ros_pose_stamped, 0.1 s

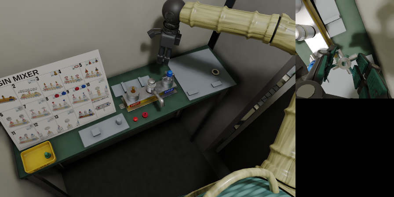R 746 -164 149, 0 1 -100, 85 -53 0, 46. Base. Camera 147 155 832, 50 -23 -84, -29 -95 8
pose: {position: {x: 0.7456, y: -0.1641, z: 0.1487}, orientation: {x: -0.875, y: -0.485, z: -0.001, w: 0.002}}
gripper: {position: 0.0457}
base: {forward: 0.0000, left: 0.0000, turn_left: 0.000}

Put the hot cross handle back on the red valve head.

pose: {position: {x: 0.7323, y: -0.1434, z: 0.1824}, orientation: {x: -0.780, y: -0.626, z: -0.001, w: 0.003}}
gripper: {position: 0.0371}
